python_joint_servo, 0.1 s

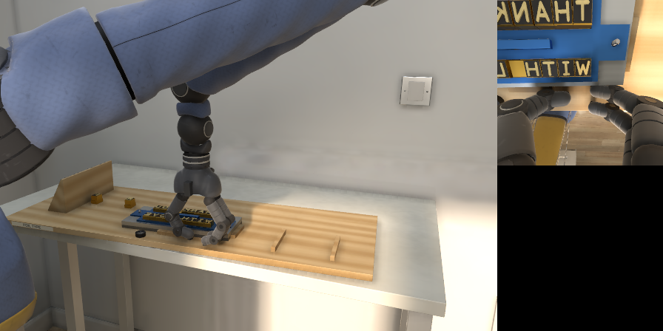R joints 120 40 -129 134 -62 4 -99, 557 -211 21, 1 -1 -100, 10 -100 1, 28, tips 0 -26 158, 15 25 161, -15 24 160. Torso joints 628. Base. Camera -232 -723 447, 87 42 -26, 44 -90 1
arm.servo_j([2.100, 0.702, -2.245, 2.333, -1.089, 0.072, -1.723])
arm.gripper.move(0.028)
arm.move_thumb(0.000, -0.026, 0.158)
arm.move_index(0.015, 0.025, 0.161)
arm.move_middle(-0.015, 0.024, 0.160)
torso.move(0.628)
base.move(0.000, 0.000, 0.000)

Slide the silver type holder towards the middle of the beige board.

arm.servo_j([2.088, 0.711, -2.229, 2.342, -1.104, 0.066, -1.719])
arm.move_index(0.015, 0.025, 0.160)
arm.move_middle(-0.015, 0.025, 0.160)
torso.move(0.629)
